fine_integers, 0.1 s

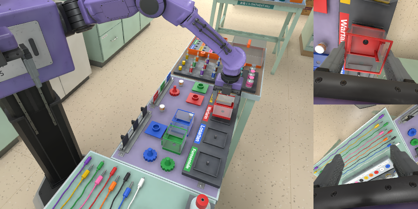R 356 -47 409, 0 0 -100, 0 100 0, 94. L 514 601 108, 2 8 -100, 90 44 5, 73. Base. Camera 840 -46 704, -56 48 -68, 65 76 0
35607,-4695,40944,20,31413,8,9400,51362,60072,10794,-16439,-26435,-1191,7342,0,0,0

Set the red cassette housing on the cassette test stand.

35543,-4748,40957,18,31412,7,9400,51481,60154,10734,-16442,-26453,-1232,6330,0,0,0
